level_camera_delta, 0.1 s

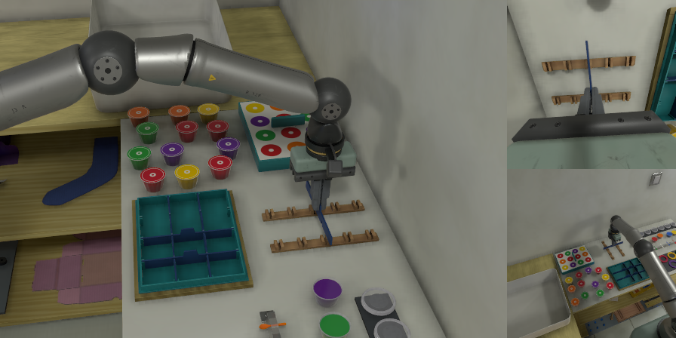R 131 779 929, 0 100 0, -98 0 -19, 2. Camera 843, 1 60 80, 100 -1 0

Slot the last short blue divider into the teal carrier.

R480476501500486500498
